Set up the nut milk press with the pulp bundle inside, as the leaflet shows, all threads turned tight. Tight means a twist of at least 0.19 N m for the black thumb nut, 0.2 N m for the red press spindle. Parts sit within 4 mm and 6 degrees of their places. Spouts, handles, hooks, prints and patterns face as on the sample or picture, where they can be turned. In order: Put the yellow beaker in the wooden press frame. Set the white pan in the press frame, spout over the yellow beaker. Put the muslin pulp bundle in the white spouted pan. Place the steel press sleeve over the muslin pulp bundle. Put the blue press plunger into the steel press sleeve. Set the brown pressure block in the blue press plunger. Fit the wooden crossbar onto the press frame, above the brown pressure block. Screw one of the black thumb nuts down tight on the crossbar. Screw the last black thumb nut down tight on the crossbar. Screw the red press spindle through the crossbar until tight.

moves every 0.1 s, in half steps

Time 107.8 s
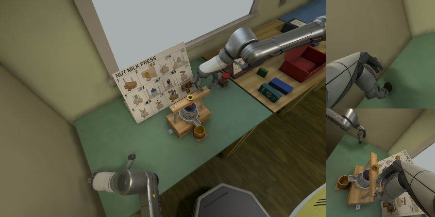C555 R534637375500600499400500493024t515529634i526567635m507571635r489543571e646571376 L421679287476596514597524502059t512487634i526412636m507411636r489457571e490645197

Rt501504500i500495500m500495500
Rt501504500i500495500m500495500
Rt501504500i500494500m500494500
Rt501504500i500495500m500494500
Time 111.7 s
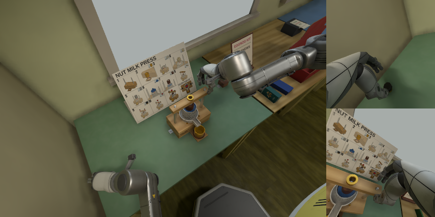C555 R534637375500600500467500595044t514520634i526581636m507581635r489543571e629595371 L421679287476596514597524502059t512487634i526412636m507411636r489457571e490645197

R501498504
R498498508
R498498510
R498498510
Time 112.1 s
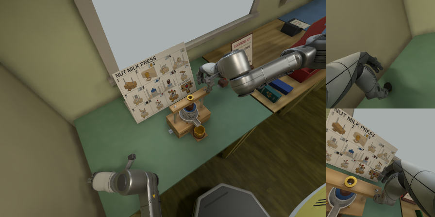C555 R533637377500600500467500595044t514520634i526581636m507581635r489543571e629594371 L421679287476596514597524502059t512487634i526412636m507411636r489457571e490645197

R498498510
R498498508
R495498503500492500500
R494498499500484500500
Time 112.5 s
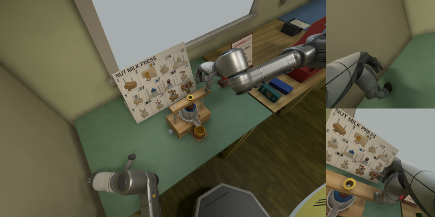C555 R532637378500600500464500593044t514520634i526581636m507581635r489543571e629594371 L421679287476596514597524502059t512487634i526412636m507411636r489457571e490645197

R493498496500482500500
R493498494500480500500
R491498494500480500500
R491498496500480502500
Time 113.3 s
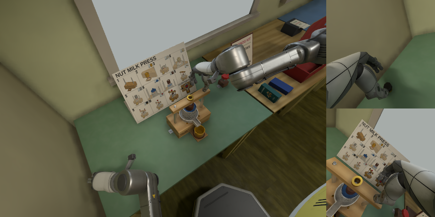C555 R527637377501600500437500578044t514520634i526581636m507581635r489543571e631590373 L421679287476596514597524502059t512487634i526412636m507411636r489457571e490645197

R490498498500474502500
R490498498500472502500
R492498500500470500500
R492498500500468500500
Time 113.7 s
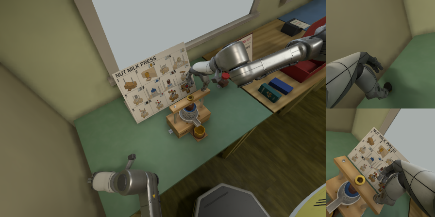C555 R525637377501600500422500563044t514520634i526581636m507581635r489543571e633588373 L421679287476596514597524502059t512487634i526412636m507411636r489457571e490645197

R493498503500468502500
R496498501500466502500
R498498502500466500500
R500498502500466500500
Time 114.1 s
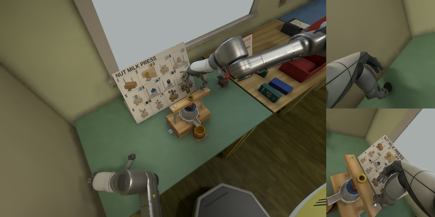C555 R523637377501600501409500541044t514520634i526581636m507581635r489543571e635584374 L421679287476596514597524502059t512487634i526412636m507411636r489457571e490645197

R502498502498466502500
R504496501498466502500
R506496499500468500500e505468507
R508498500500468500500
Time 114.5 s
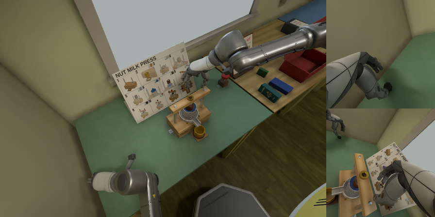C555 R523637378501600500402500518044t514520634i526581636m507581635r489543571e636578376 L421679287476596514597524502059t512487634i526412636m507411636r489457571e490645197

R506498499500478500500
hold
hold
hold
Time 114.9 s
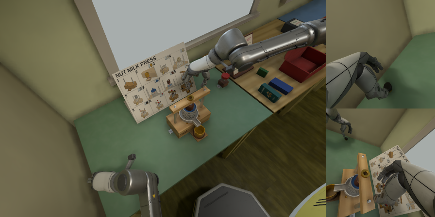C555 R524637378500600500401500511044t514520634i526581636m507581635r489543571e637576376 L421679287476596514597524502059t512487634i526412636m507411636r489457571e490645197

R494500511
R489498522500498500500
R508498522500492500500
R536498512500486502500
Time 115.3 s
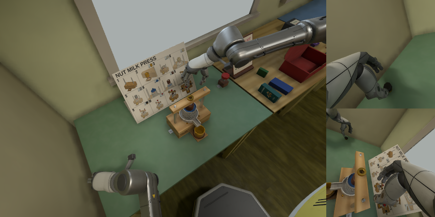C555 R524637382501600500400501507044t514521634i526581636m507581635r489543571e636575377 L421679287476596514597524502059t512487634i526412636m507411636r489457571e490645197

R552498495500484502500
R552498478500484500500
R540498464500484500500
R529498459500486500500
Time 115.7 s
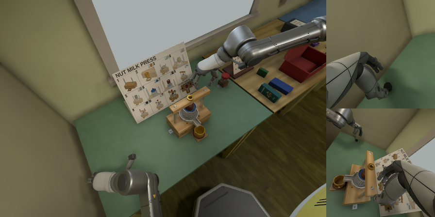C555 R533637377500600500400500496044t514521634i526581636m507581635r489543571e645572376 L422679287476596514597524502059t512487634i526412636m507411636r489457571e490645197

R514500472498492500500
R504500489
hold
R502498498
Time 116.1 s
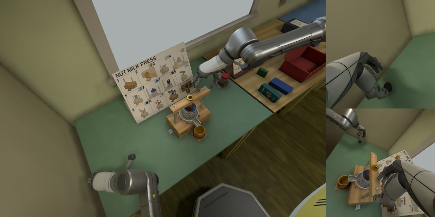C555 R534637375500600500400500493044t514521634i526581636m507581635r489543571e646572376 L421679287476596514597524502059t512487634i526412636m507411636r489457571e490645197

Rt501503500i500498500m500499500
R502498498t501506500i500494500m500495500
Rt501506500
Rt501505500i500494500m500495500
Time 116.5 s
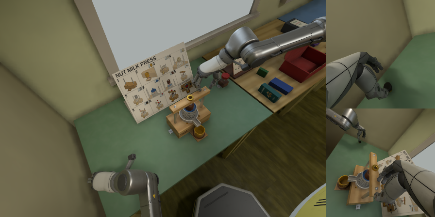C555 R534637375500600500400500493033t515526634i526575636m507576635r489543571e646572376 L421679287476596514597524502059t512487634i526412636m507411636r489457571e490645197

Rt501504500i500494500m500495500
R502500498t501504500i500494500m500495500
Rt501504500i500494500m500495500
Rt501504500i500494500m500495500
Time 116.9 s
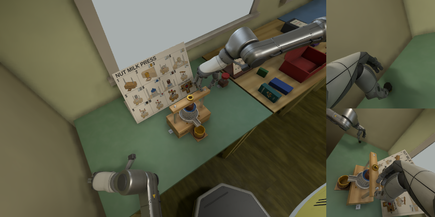C555 R534637375500600500400500493022t515531634i526568636m507570635r489543571e646572376 L421679287476596514597524502059t512487634i526412636m507411636r489457571e490645197

Rt501504500i500494500m500495500
Rt501504500i500494500m500495500
Rt501504500i500494500m500495500
Rt501504500i500494500m500495500
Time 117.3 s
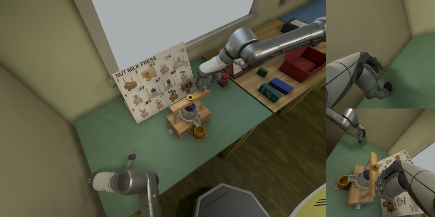C555 R534637375500600500400500493010t516536634i526560636m507564635r489543571e646572376 L421679287476596514597524502059t512487634i526412636m507411636r489457571e490645197

R502498498500502500500t501504500i500493499m500495500
R502498498500514500500t501504500m500495500
R502498498500530500500t501504500m500495500
R502498498502538500500t501504500m500495500
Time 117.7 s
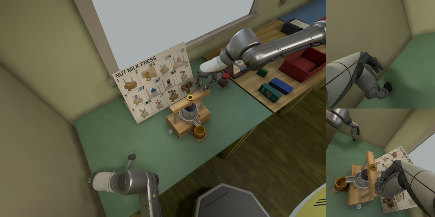C555 R534637375500600499400500508000t517541634i526554635m507558635r489543571e647575376 L421679287476596514597524502059t512487634i526412636m507411636r489457571e490645197

R503498497502540500500t501504500e497526495
R502500498500540500500t501504500
R500500498500540500500t500504499i499499500m500498499
R500500498500540500500t502516494i497492497m499492496r500500498
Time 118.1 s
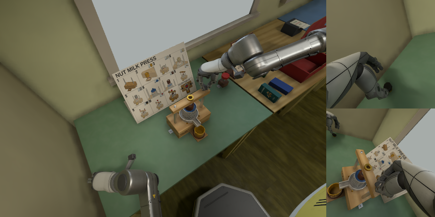C555 R534637375500600499407500536000t517544634i526555635m507555635r489543571e647581374 L421679287476596514597524502059t512487634i526412636m507411636r489457571e490645197

R500498498500540500500t504530485i495485493m498485491r500500497
R502498498502540500500t502523489i497488495m499489494r500500497
R503500497502538498500t501514495i499492497m499496498r500500497
R502498498500538498500t501503499i501496499m499501501r500500497
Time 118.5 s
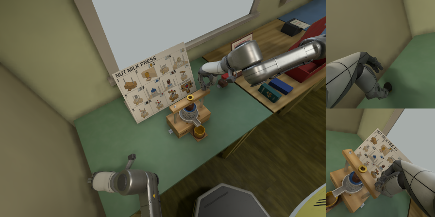C555 R534637375500600500421500561000t518547633i526555635m507551633r489544567e644587373 L421679287476596514597524502059t512487634i526412636m507411636r489457571e490645197

R500498498500540500500t500499500i499499500m499503502r500500497
R502498498502540500500m500503501r500500497
R503500497502538500500r500501498
R502500498500538498500e464514496
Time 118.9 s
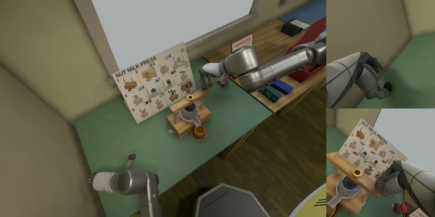C555 R534637375500600500442500581000t518545634i526555636m506553634r489544564e638592372 L421679287476596514597524502059t512487634i526412636m507411636r489457571e490645197

R502500498500540498500i500498499r500501501
R500498498500540500500
R500498498500536500500
R502498498500522498500m500500501
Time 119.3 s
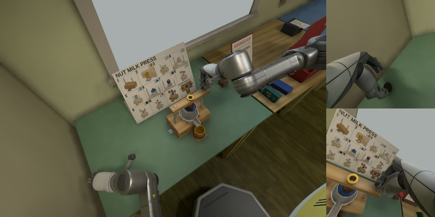C555 R534637375500600499466501594000t518545634i526555636m506553634r489545565e631595371 L421679287476596514597524502059t512487634i526412636m507411636r489457571e490645197

Rt500502499m500499500
hold
hold
Rt500499500i499501500m501502500r500500501
